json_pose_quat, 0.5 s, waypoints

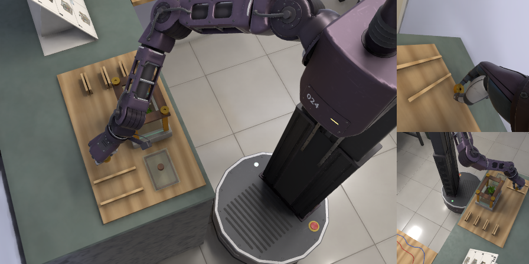R 504 -351 955, 0 -20 -98, 100 2 0, 11, tips 12 22 105, 13 54 105, 6 38 53, -8 35 48, -18 35 43. Base. Camera 592 127 2066, -28 -31 -91, -77 64 2
{"arm": {"position": [0.504, -0.351, 0.955], "rotation": [0.073, 0.696, 0.711, -0.071], "gripper": 0.011, "thumb": [0.012, 0.022, 0.105], "index": [0.013, 0.054, 0.105], "middle": [0.006, 0.038, 0.053], "ring": [-0.008, 0.035, 0.048], "little": [-0.018, 0.035, 0.043]}, "base": [0.000, 0.000, 0.000]}

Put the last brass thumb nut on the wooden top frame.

{"arm": {"position": [0.466, -0.355, 1.013], "rotation": [0.083, 0.545, 0.833, -0.052], "gripper": 0.000, "thumb": [0.013, 0.032, 0.102], "index": [0.014, 0.045, 0.102], "ring": [-0.008, 0.035, 0.047]}}
